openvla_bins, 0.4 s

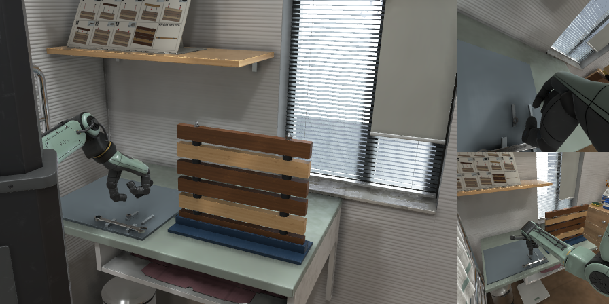R -274 137 1261, -1 95 31, 85 -16 50, 11, tips 22 35 129, 23 78 131, 8 52 89, -13 49 79. Base. Camera 1342, 1 -95 -31

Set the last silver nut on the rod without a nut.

124 144 130 128 131 129 24 128 128 128 128 128 128 128 128 128 128 128 128 128 128 128
